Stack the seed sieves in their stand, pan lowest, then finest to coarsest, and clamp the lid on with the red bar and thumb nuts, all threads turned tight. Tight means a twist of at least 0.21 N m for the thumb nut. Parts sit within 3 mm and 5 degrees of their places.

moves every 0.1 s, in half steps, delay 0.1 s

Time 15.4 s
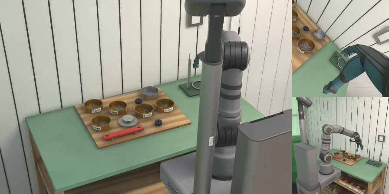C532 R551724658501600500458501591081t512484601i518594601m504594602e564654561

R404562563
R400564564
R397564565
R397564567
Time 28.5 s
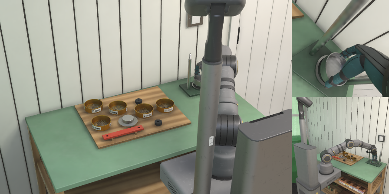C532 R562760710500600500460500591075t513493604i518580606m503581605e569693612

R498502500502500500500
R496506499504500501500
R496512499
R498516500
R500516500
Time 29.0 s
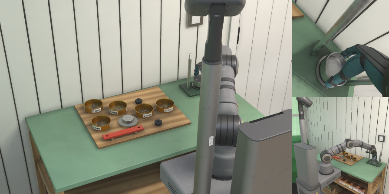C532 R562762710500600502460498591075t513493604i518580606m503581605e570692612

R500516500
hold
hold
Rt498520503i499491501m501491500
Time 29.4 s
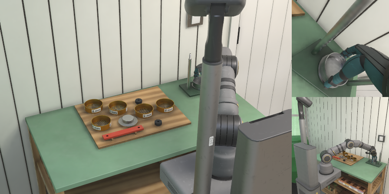C532 R561764710500600502460498591075t513492604i518580606m503580605e570693612

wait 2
Rt499510502i499495500m500495500
R502504502t501500500i499500500m500499500
R502502502t500499500i500501500m500501500
R502498500t500499500i500502501m500502500
R500488500t500499500i500502500m500503500
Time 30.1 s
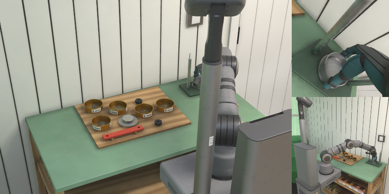C532 R561764710500600502460498591080t514489603i518582606m503582605e570693612

R501474496498500500500t500499500i500502500m500503500
R505454487t499493496i500508497m500511498
R509438469496502499500i500510496m500511498
R515432442498506500500t499497498
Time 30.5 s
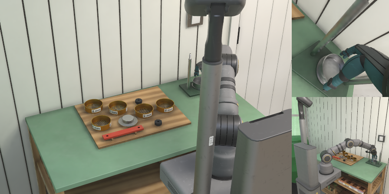C532 R562757708500600501460499592081t513485601i518588605m503591604e569688610

R517436414498510500500i500506497
R511452394500514500500
R497466385500516500500
R473482390498516500500
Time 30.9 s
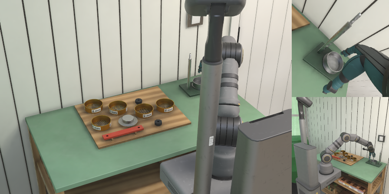C532 R564748691500600501467499594081t513485601i518590604m503594603e569671596

R448492400498518502500
R419500414498518502500
R397506428498520500500
R384510443498520500500
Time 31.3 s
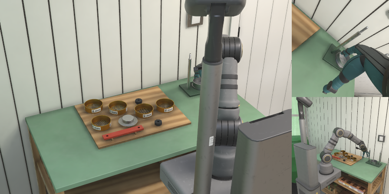C532 R552747675500600501478499597081t513485601i518590604m503594603e562661583

R379510456498518500500
R376510468498516500500
R373508474500514500500
R369508479500510500500
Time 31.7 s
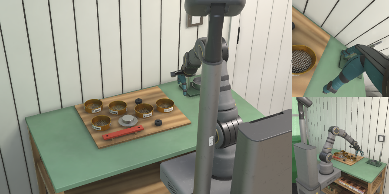C532 R531749669500600500488500599081t513485601i518591604m503594603e549661578

R366508478e411522478
R366510478i500503498
R364510478i500503498
R366510478
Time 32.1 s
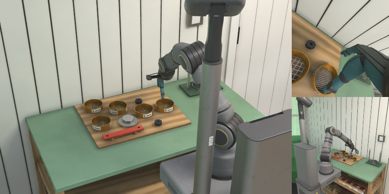C532 R508751665500600500490500600081t513485601i517591604m503594603e534665574

R367512479
R367512479
R369512479
R379512481
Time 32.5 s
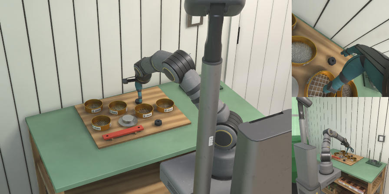C532 R481753660501600500490500600081t513485601i517590604m503594603e521673572

R393512482
R419512488
R443510491
R468508495
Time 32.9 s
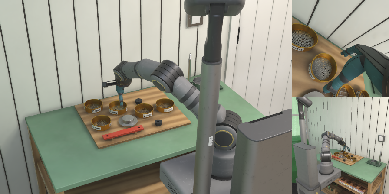C532 R467755658501600500490500600081t513485601i517590604m503594603e514681571

hold
hold
hold
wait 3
R503498503
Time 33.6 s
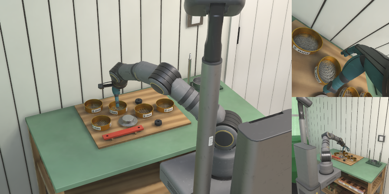C532 R466756658500600500490500600081t513485601i517591604m503594603e513682571

hold
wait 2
R502504502
R503512503
R504526501
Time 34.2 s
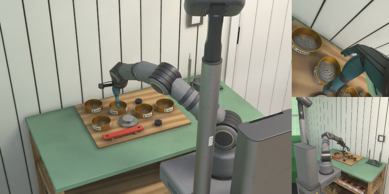C532 R466756658500600500490500600081t513485601i517591603m503594603e513682572

R504538501
R502540500
R500534500
R500522500i500503498
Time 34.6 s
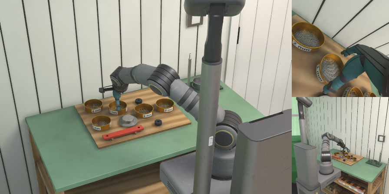C532 R467762658500600500490500600081t513485601i517591603m503594603e512685573

hold
hold
hold
Rt500502502i500496502m500497502
R502500500t500508504i500490502m500491502
